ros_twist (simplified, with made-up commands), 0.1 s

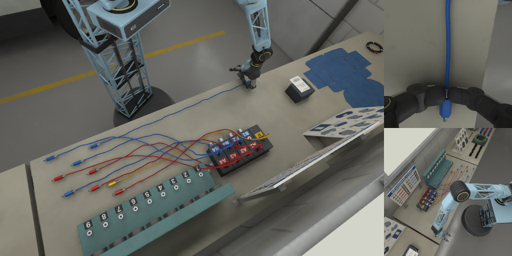R 701 271 8, -4 8 -100, -87 50 7, 0, tips 0 -15 157, 30 122 159, 0 9 159, -30 122 159. Base. Camera 796 -588 907, -19 40 -89, 84 54 6

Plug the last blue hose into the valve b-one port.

twist: {linear: {x: -0.001, y: -0.006, z: 0.069}, angular: {x: 0.00, y: 0.00, z: 0.00}}
gripper: {position: 0.000}
thumb: {thumb_x: 0.000, thumb_y: 0.012, thumb_z: 0.006}
index: {index_x: 0.000, index_y: -0.011, index_z: 0.008}
middle: {middle_x: 0.000, middle_y: 0.000, middle_z: 0.000}
ring: {ring_x: 0.000, ring_y: -0.017, ring_z: 0.014}
cmd_vel: {linear: {x: 0.000, y: 0.000}, angular: {z: 0.00}}
